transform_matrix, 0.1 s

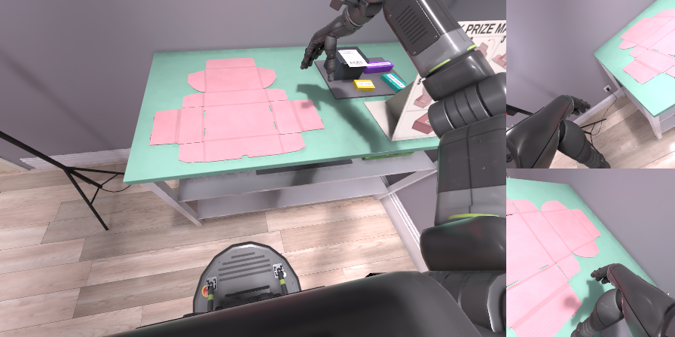R 640 -308 925, -20 0 -98, 92 33 -19, 96, tips 15 -12 123, 21 106 124, 4 106 125, -13 107 122, -28 104 102. L 394 425 986, 0 0 -100, -100 0 0, 96, tips 15 12 123, 21 -106 124, 4 -106 125, -13 -107 122, -28 -104 102. Base. Head -10 50. Camera 158 -13 1229, 48 -11 -87, -17 -98 3
right matrix: -0.325 0.924 -0.202 0.640 0.944 0.331 -0.003 -0.308 0.064 -0.191 -0.979 0.925; gripper: 0.096; thumb: 0.015 -0.012 0.123; index: 0.021 0.106 0.124; middle: 0.004 0.106 0.125; ring: -0.013 0.107 0.122; little: -0.028 0.104 0.102
left matrix: -0.001 -1.000 -0.002 0.394 -1.000 0.001 -0.002 0.425 0.002 0.002 -1.000 0.986; gripper: 0.096; thumb: 0.015 0.012 0.123; index: 0.021 -0.106 0.124; middle: 0.004 -0.106 0.125; ring: -0.013 -0.107 0.122; little: -0.028 -0.104 0.102
base: 0.000 0.000 0.000
head: -0.174 0.874

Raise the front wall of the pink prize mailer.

right matrix: -0.306 0.923 -0.232 0.636 0.946 0.321 0.032 -0.311 0.104 -0.210 -0.972 0.924
